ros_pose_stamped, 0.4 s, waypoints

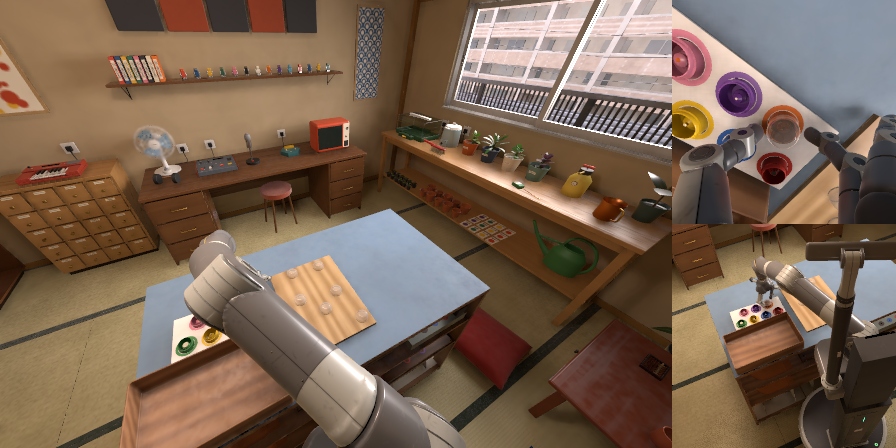R 654 349 64, 1 -1 -100, 71 -71 2, 55, tips 0 -40 176, 30 122 160, 0 38 179, -30 123 158. Base. Camera 24 135 854, 77 -20 -61, -25 -97 0
pose: {position: {x: 0.6537, y: 0.3485, z: 0.0640}, orientation: {x: 0.924, y: 0.382, z: 0.002, w: 0.008}}
gripper: {position: 0.0545}
thumb: {thumb_x: 0.0000, thumb_y: -0.0399, thumb_z: 0.1762}
index: {index_x: 0.0303, index_y: 0.1219, index_z: 0.1596}
middle: {middle_x: 0.0000, middle_y: 0.0379, middle_z: 0.1787}
ring: {ring_x: -0.0303, ring_y: 0.1235, ring_z: 0.1579}
base: {forward: 0.0000, left: 0.0000, turn_left: 0.000}

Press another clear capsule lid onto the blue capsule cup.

pose: {position: {x: 0.6537, y: 0.3485, z: 0.0720}, orientation: {x: 0.925, y: 0.381, z: 0.001, w: 0.007}}
gripper: {position: 0.0550}
thumb: {thumb_x: 0.0000, thumb_y: -0.0408, thumb_z: 0.1762}
index: {index_x: 0.0303, index_y: 0.1258, index_z: 0.1556}
middle: {middle_x: 0.0000, middle_y: 0.0380, middle_z: 0.1787}
ring: {ring_x: -0.0303, ring_y: 0.1247, ring_z: 0.1568}
base: {forward: 0.0001, left: 0.0000, turn_left: -0.001}
